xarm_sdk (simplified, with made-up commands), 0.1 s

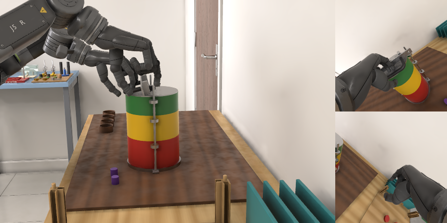R 522 -305 301, 25 4 -97, 95 17 26, 28, tips 15 17 124, 15 77 126, 7 44 74, -10 40 66, -22 39 59. L 484 26 234, 44 -3 -90, -90 5 -44, 30, tips 15 -24 124, 24 -68 126, 6 -69 125, -10 -40 66, -22 -39 60. Base. Camera 494 -1175 456, 9 97 -24, 100 -9 -2
right.set_servo_cartesian([522.2, -304.6, 300.5, 165.1, 0.1, 100.1])
right.set_gripper_position(249)
right.move_thumb(14.9, 17.1, 124.1)
right.move_index(14.5, 76.7, 125.5)
right.move_middle(6.6, 43.7, 73.7)
right.move_ring(-9.7, 40.4, 65.8)
right.move_little(-21.6, 39.3, 59.1)
left.set_servo_cartesian([483.8, 26.0, 234.1, -154.1, 0.0, -93.5])
left.set_gripper_position(262)
left.move_thumb(15.1, -23.7, 124.1)
left.move_index(24.1, -68.0, 125.6)
left.move_middle(6.4, -68.6, 125.2)
left.move_ring(-10.1, -40.3, 65.9)
left.move_little(-21.6, -39.1, 59.8)
base.move(0.0, 0.0, 0.0)

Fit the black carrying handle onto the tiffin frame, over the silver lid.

right.set_servo_cartesian([522.2, -304.6, 300.5, 165.1, 0.0, 100.1])
right.set_gripper_position(252)
right.move_thumb(15.0, 17.3, 124.1)
right.move_middle(6.7, 43.7, 73.5)
right.move_little(-21.4, 39.4, 59.1)
left.set_servo_cartesian([483.5, 25.9, 234.4, -154.1, 0.0, -93.5])
left.set_gripper_position(191)
left.move_thumb(15.1, -27.1, 124.1)
left.move_index(24.1, -62.1, 125.6)
left.move_middle(6.4, -63.7, 125.2)
left.move_ring(-10.1, -40.2, 65.7)
left.move_little(-21.6, -39.4, 59.5)
base.move(0.1, 0.2, 0.0)
